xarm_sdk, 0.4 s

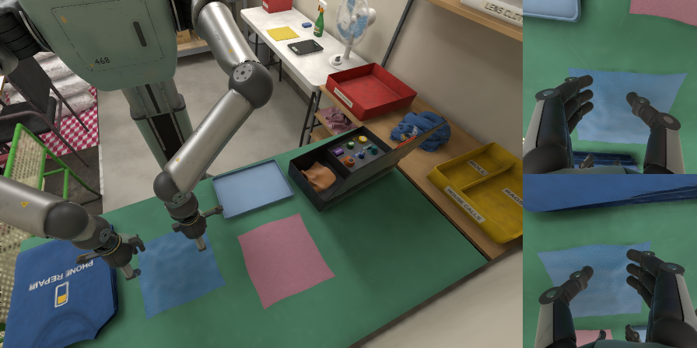R 526 -165 76, -1 0 -100, -100 -5 1, 49, tips 0 -34 145, 23 33 147, 0 33 147, -23 33 147. L 517 38 73, -2 0 -100, 100 5 -2, 50, tips 0 34 145, 23 -33 147, 0 -33 147, -23 -33 147. Base. Camera 863 120 820, -55 21 -81, 36 93 0
right.set_servo_cartesian([526.0, -164.7, 75.9, 179.2, 0.3, -87.4])
right.set_gripper_position(334)
right.move_thumb(0.0, -34.4, 144.9)
right.move_index(23.0, 32.8, 146.7)
right.move_middle(0.0, 32.8, 146.8)
right.move_ring(-23.0, 32.9, 146.6)
left.set_servo_cartesian([517.1, 38.4, 72.9, -179.0, -0.1, 92.6])
left.set_gripper_position(334)
left.move_thumb(0.0, 34.3, 145.1)
left.move_index(23.0, -33.1, 147.0)
left.move_middle(0.0, -33.0, 146.7)
left.move_ring(-23.0, -32.9, 146.9)
base.move(0.0, 0.0, 0.0)

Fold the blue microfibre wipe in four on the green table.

right.set_servo_cartesian([560.0, -158.9, 73.5, 179.3, 0.2, -87.3])
right.set_gripper_position(351)
right.move_thumb(0.0, -35.2, 144.8)
right.move_index(23.0, 32.9, 146.7)
right.move_middle(0.0, 33.9, 146.8)
right.move_ring(-23.0, 33.2, 146.5)
left.set_servo_cartesian([548.8, 37.0, 70.5, -179.1, -0.1, 92.6])
left.set_gripper_position(350)
left.move_thumb(0.0, 36.0, 145.0)
left.move_index(23.0, -34.3, 146.9)
left.move_middle(0.0, -34.2, 146.7)
left.move_ring(-23.0, -34.2, 146.8)
base.move(0.0, -0.1, 0.0)
